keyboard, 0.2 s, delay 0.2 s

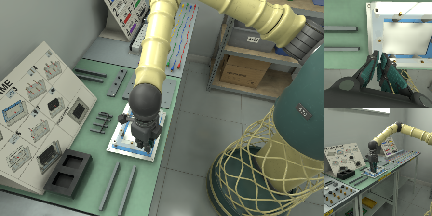R -16 640 355, 0 100 0, 48 0 88, 8. Base. Camera 1568, 5 77 63, 100 -6 0

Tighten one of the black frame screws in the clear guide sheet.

> d4 w2 e21 x8
